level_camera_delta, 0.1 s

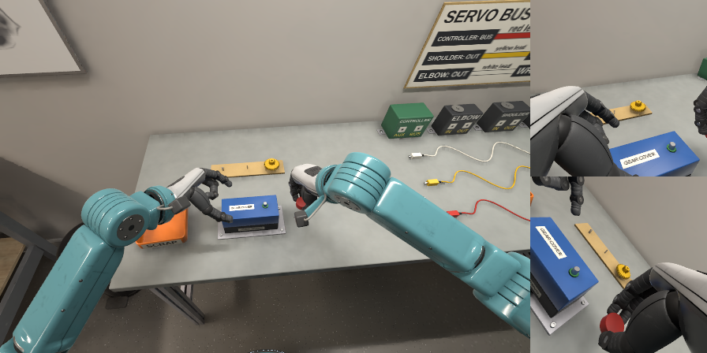R 82 488 311, 0 100 0, -35 0 94, 20, tips 15 29 124, 22 63 125, 4 63 125. L -82 463 302, 68 73 6, 9 0 -100, 50, tips 15 -2 124, 15 -91 125, 6 -44 75. Base. Camera 1334, 0 79 62, 100 0 0

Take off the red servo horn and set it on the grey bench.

R512543500500500500485t501514496i499491497m500494498 L528518501500500502499t500500500i500500500m500501500 B500500500
